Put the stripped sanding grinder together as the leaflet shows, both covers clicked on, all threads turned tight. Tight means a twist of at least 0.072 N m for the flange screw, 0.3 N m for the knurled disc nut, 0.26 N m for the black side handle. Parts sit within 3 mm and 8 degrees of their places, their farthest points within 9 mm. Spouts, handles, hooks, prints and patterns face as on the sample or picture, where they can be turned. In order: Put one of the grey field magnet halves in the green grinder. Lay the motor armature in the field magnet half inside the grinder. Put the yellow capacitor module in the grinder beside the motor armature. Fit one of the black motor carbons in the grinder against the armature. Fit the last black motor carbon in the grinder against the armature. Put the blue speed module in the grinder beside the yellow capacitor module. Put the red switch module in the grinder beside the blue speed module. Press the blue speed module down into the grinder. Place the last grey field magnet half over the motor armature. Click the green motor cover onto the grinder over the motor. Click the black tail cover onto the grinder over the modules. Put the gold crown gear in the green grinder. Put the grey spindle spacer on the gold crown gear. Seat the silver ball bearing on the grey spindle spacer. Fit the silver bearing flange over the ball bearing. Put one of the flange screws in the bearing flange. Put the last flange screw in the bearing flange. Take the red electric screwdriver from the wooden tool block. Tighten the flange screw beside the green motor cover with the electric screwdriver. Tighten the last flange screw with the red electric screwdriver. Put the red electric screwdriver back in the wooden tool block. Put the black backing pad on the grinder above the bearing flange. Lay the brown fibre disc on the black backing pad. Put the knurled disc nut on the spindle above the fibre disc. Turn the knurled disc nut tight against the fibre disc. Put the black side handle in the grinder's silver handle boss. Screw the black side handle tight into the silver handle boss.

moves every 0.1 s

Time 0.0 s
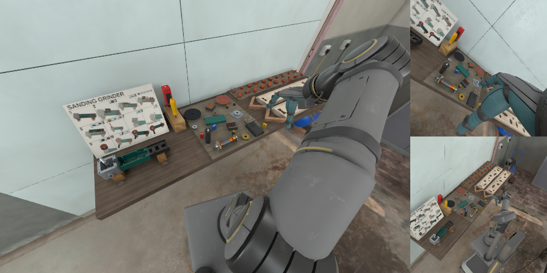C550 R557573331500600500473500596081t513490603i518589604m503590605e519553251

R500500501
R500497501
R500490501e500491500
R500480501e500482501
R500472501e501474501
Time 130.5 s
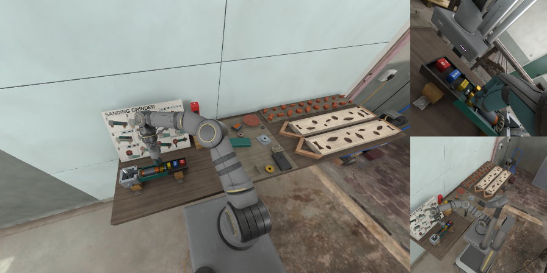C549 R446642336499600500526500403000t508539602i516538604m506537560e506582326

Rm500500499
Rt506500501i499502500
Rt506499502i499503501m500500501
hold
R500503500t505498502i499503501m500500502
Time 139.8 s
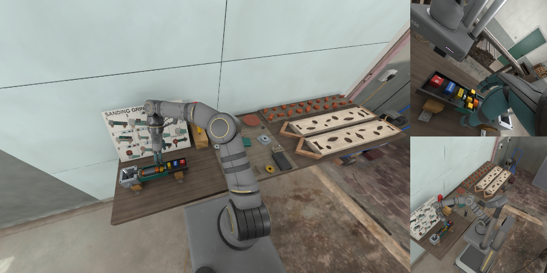C549 R452632340500600501494501400063t513501605i518577606m503577605e516573325

R534479524500527500500t500501500i500501500m500499500
R538478527500528500500t500504500i500497500m500498500
R542478530499528500500t500497499i500500499m500501500
R545477533499528500500
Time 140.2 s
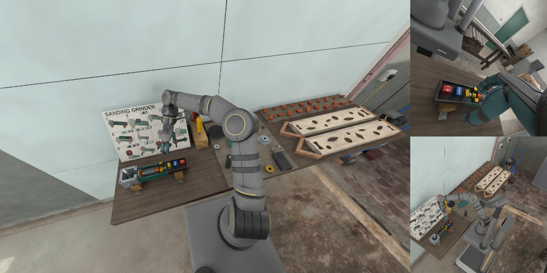C549 R462626347500600501465501406058t513505605i518575605m503575605e527567322

R549478536500527500500i500501500
R551478538500527500500
R554479539500527500500t500499500
R556480540500528500500
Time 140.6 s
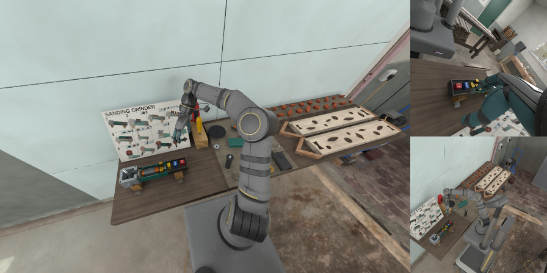C549 R477619358500600500440500420062t512502604i518577605m503577605e536564318

R558483542500528500500
R559486543500527500500
R560491544500527500500
R560495544500527499500
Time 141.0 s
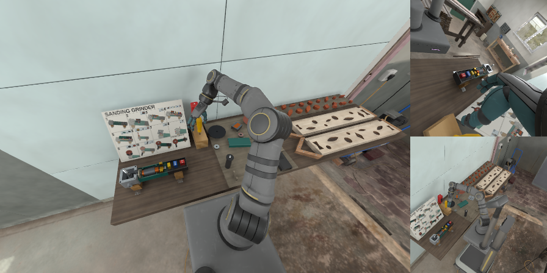C549 R494614371499600500420500440062t512502604i518577605m503577605e542563316

R560501544500528499500
R560505544500528499500
R559511543500528500500
R558515542500527500500
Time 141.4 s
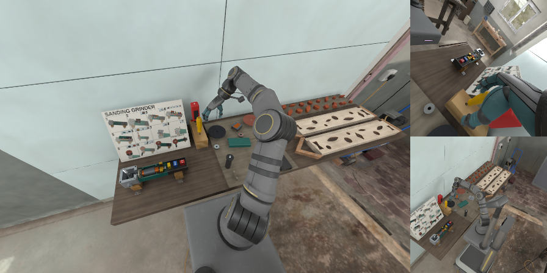C549 R513615384500600500406500466062t512502604i518577605m503577605e548568319

R556520541500527500500
R554523539500527500500
R551527537500528499500
R548530535501528499500
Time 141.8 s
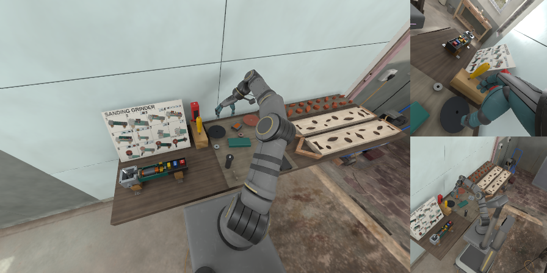C549 R529622396500600499400500494062t512502604i518577605m503577605e552575323

R545533533501528499500
R542535531501527500500
R538537528500527500500
R534539525500528500500
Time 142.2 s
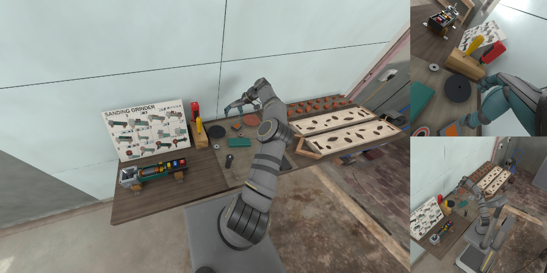C549 R542632405500600500403500523062t512502604i518577605m503577605e556583326

R529540521500528499500
R524540518501528499500
R519539513501526499500
R514536510501524500500e512501494
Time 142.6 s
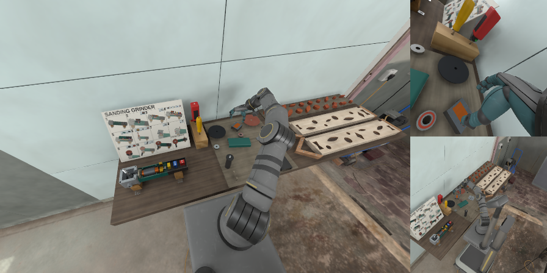C549 R550644411500600500413500550062t512502604i518577605m503577605e559586325

R509530506500519500500
R505524504500515500500
R503515502
R501508501
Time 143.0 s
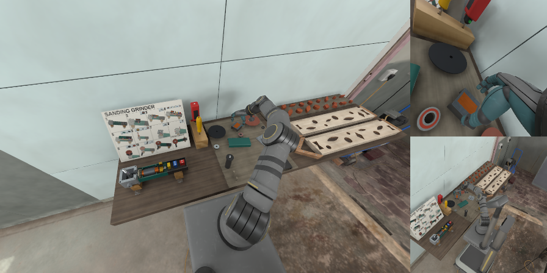C549 R554656411500600500423500564062t512502604i518577605m503577605e563590322

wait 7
R499499500
hold
hold
R499500500
hold
hold
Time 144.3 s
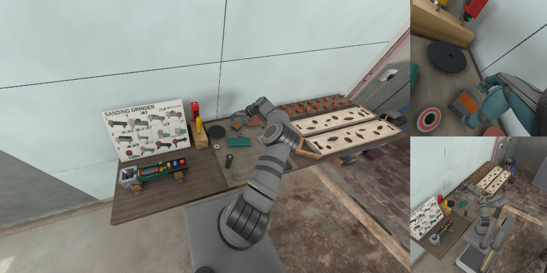C549 R554657411500600500424500565062t512502604i518577605m503577605e563589322

R500505500500501500500
R500511500500502500500
R500516500
R500517500
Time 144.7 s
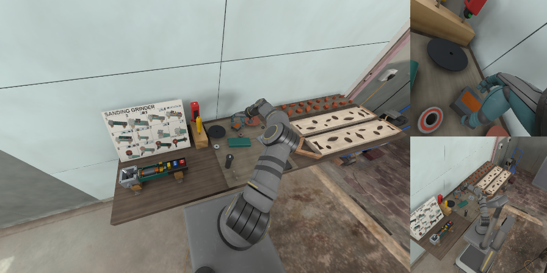C549 R554660411500600500425500566062t512502604i518577605m503577605e563590322

R500515500
R500511500
hold
hold
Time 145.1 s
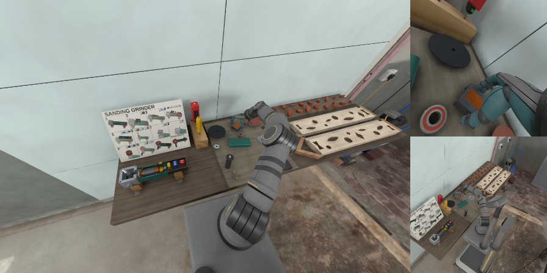C549 R554663411500600500425500567062t512502604i518577605m503577605e563592323

hold
Rt500504500i500498500m500497500
Rt500507500i500496500m500495500
Ri500496500m500495500
Rt500506500i500496500m500495500
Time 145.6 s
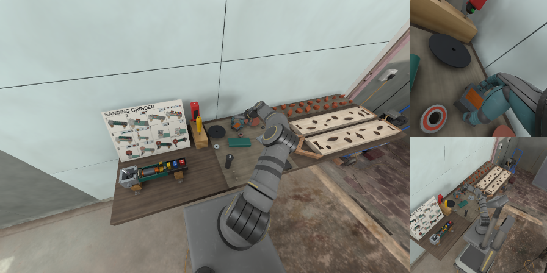C549 R554664411500600500425500567052t513508604i518573605m503572605e563592323

Rt500505500i500496500m500495500
Rt500505500i500495500m500495500
Rt500500501i500495500m500495500
Rt500499500i500499500m500501500
Rt501508500i500497500m500498500
Rt501518498i500492499m500496499
Rt501523496i500488498m500493498
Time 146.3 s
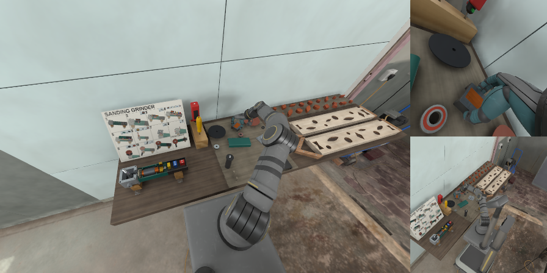C549 R554664411500600500425500567046t513510605i518569605m503569605e563592323

hold
Rt501521496i500486498m500491499
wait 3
R499489500
R498477501500501500500
R494458502500502500500
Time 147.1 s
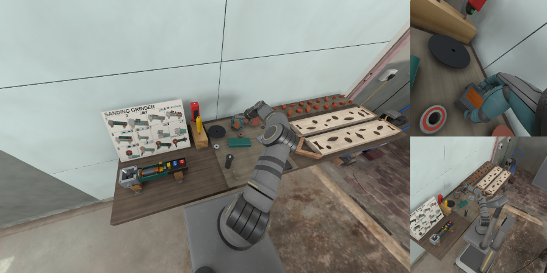C549 R554662411500600500425500567045t513511605i518568605m503569606e563591322

R489443503500504500500
R481433503500505501500
R472430503500506501500
R463431500500506501500
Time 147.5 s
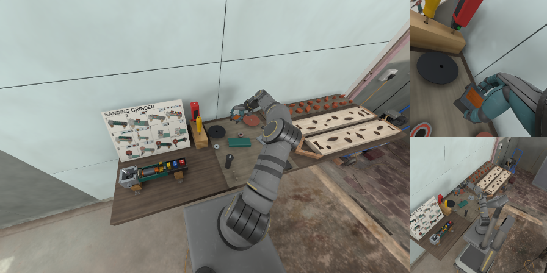C549 R549644412500600500428500570045t513511605i518568605m503569606e559582320

R456435497500506501500
R449440491500506501500
R445445486501507501500
R442451481500507501500
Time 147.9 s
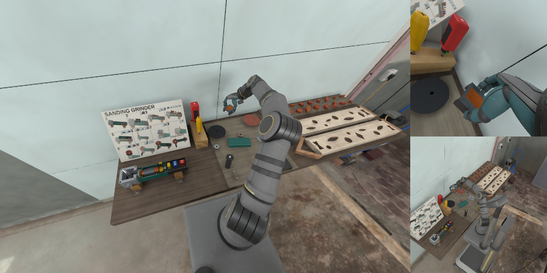C549 R537626407499600500435499576045t513511605i518568605m503569606e552572312

R440456476500506501500
R439461472500506501500
R437466468500506502500
R437471465500506502500
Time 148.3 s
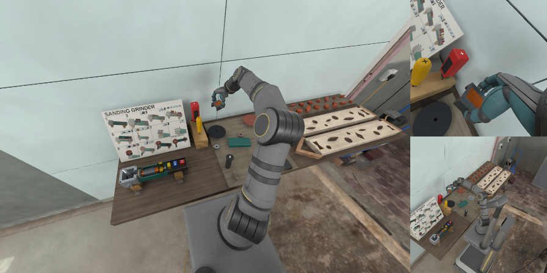C549 R518614400498600500440499580045t513511605i518568605m503569606e543561303

R436476462500506502500
R436482460500505501500
R436487457500505501500
R437493456500505501500
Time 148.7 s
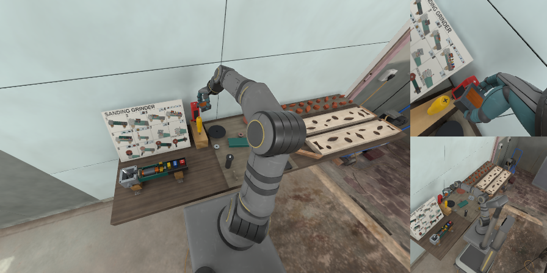C549 R497607391497600501443498582045t513511605i518568605m503569606e535554296

R437498455500506501500
R438504454500506501500
R439508453500506501500
R441513453500505501500
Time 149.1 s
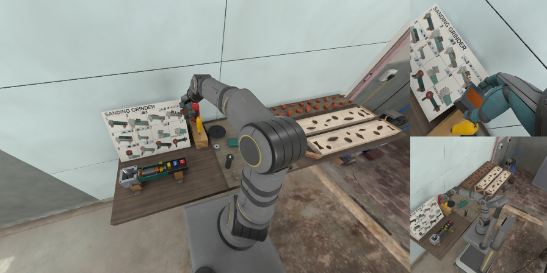C549 R478608378496600501449497586045t513511605i518568605m503569606e529551286

R443517452500505501500
R444521452500505501500
R445524451501506501500
R447526450501506502500
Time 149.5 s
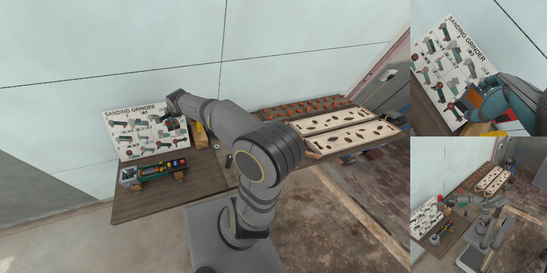C549 R461614363496600502453497588045t513511605i518568605m503569606e526550282

R450528449501506502500
R453530447500506502500
R456533446500507502500
R461535445500508502500
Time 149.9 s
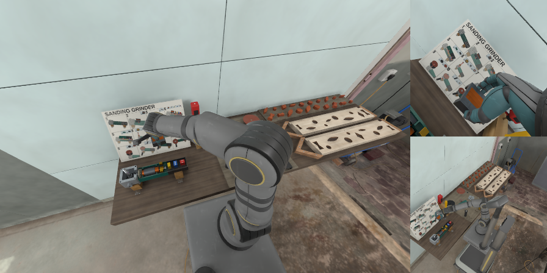C549 R446624347495600503459495591045t513511605i518568605m503569606e523550282

R467537444501508502500
R475538446501508502500
R483538451501508502500
R491535463501507501500
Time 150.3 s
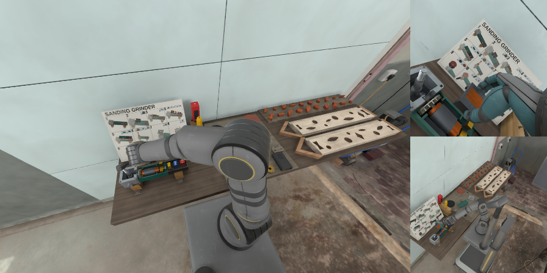C549 R437636331494600504467494594045t513511605i518568605m503569606e517552285

R496529475500506501500
R499519487500504501500
hold
hold
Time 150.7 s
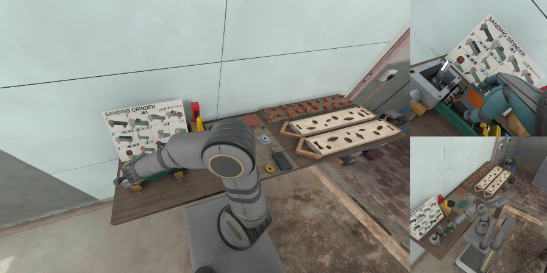C549 R435643324493600505472493596045t513511605i518568605m503569606e513554287

hold
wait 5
R502498501
R503498501
hold
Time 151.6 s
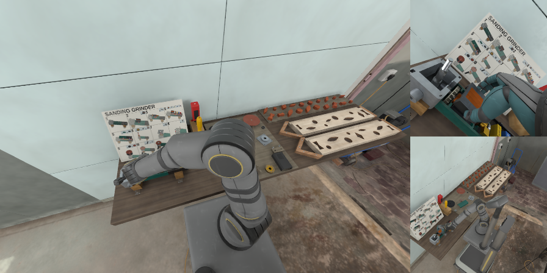C549 R435643324493600505472493596045t513511605i518568605m503569606e513554287

hold
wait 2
R501503500500500499500
R501506499501500498500
R501508499
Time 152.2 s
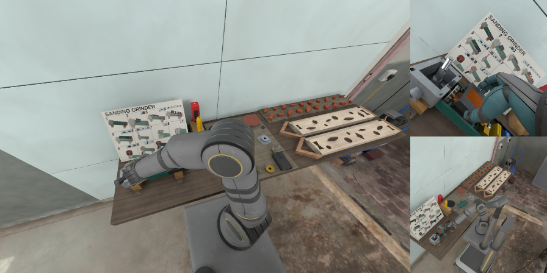C549 R436644324493600505472493596045t513511605i518568605m503569606e512554287

R501506500e496503508
R503504499e499501505
R505502499
R504501499498500498500t502522496i498487499m501491498
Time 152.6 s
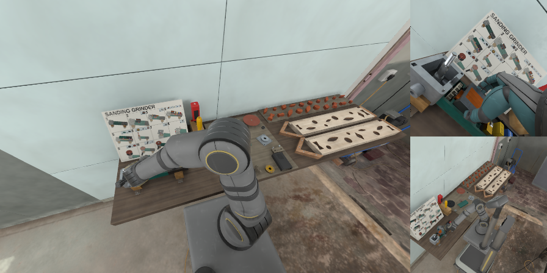C549 R435643327495600506473493596045t513511605i518568605m503569606e510551291

R502501500497500496500
R500503501496500495500
R499504502496500494500t502520496i500485498
R499503502496500495500
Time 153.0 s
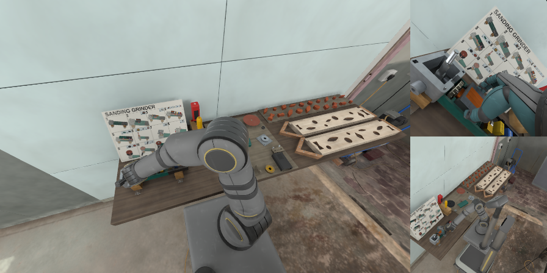C549 R435644326499600503472497596045t513512605i517569606m504569606e509552292

R499502502
hold
hold
hold
